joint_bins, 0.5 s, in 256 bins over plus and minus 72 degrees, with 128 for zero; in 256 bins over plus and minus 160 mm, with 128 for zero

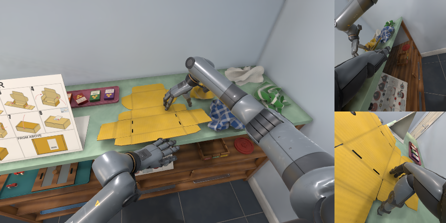R joints 52 32 -33 59 83 -79 -65, 663 -171 841, 0 -3 -100, 10 99 -3, 96, tips 17 -13 122, 29 106 123, 6 106 124, -18 107 121. L joints 2 32 -50 131 18 -58 5, 385 -26 825, 10 -15 -98, -54 82 -18, 29, tips 57 -103 74, 33 -144 96, 6 -153 102, -22 -142 98. Torso joints 641. Base. Camera 126 -15 1396, 67 -13 -73, -19 -98 0

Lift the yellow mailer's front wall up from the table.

128 128 128 129 128 128 128 255 128 128 128 128 128 128 128 129 128 128 128 128 140 129 137 133 145 116 126 76 128 128 128 128 128 128 128 128 128 128 127 127 128 128 128 128
